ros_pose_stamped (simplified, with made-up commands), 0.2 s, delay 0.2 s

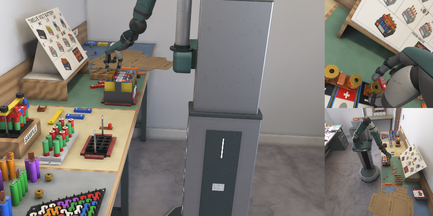R 222 476 954, 0 0 -100, 35 94 0, 12, tips 9 29 124, 22 67 125, 7 45 70. Base. Camera -1415 192 1431, 93 3 -37, 5 -100 4
pose: {position: {x: 0.2218, y: 0.4760, z: 0.9537}, orientation: {x: 0.177, y: 0.984, z: 0.002, w: 0.001}}
gripper: {position: 0.0116}
thumb: {thumb_x: 0.0087, thumb_y: 0.0294, thumb_z: 0.1242}
index: {index_x: 0.0223, index_y: 0.0670, index_z: 0.1255}
middle: {middle_x: 0.0065, middle_y: 0.0449, middle_z: 0.0700}
base: {forward: 0.0000, left: 0.0000, turn_left: 0.000}

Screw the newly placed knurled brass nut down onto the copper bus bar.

pose: {position: {x: 0.2219, y: 0.4760, z: 0.9537}, orientation: {x: 0.176, y: 0.984, z: 0.002, w: 0.000}}
gripper: {position: 0.0000}
thumb: {thumb_x: 0.0092, thumb_y: 0.0446, thumb_z: 0.1221}
index: {index_x: 0.0244, index_y: 0.0514, index_z: 0.1223}
middle: {middle_x: 0.0065, middle_y: 0.0448, middle_z: 0.0692}
